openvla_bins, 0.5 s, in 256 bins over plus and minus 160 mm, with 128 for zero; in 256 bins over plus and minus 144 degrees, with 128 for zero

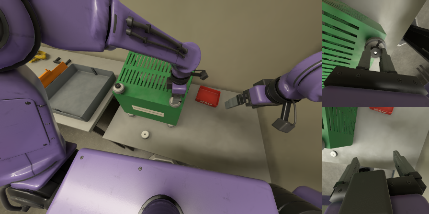R 302 -9 401, -1 23 97, 100 -2 1, 91. L 68 -40 496, 0 51 86, -8 86 -51, 26. Base. Head 9 60. Camera 740, 0 -51 -86

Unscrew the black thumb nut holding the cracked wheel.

128 128 128 128 128 128 247 128 128 129 128 126 125 100 128 128 128 128 128
